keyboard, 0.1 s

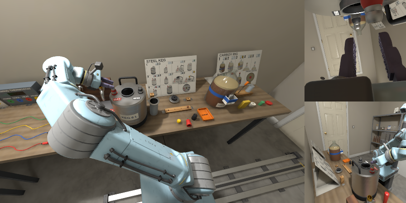R -204 333 416, 76 60 25, -31 0 95, 30. Camera 632, 0 73 68, 100 0 0

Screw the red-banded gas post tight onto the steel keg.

> a1 k1 e4 j5
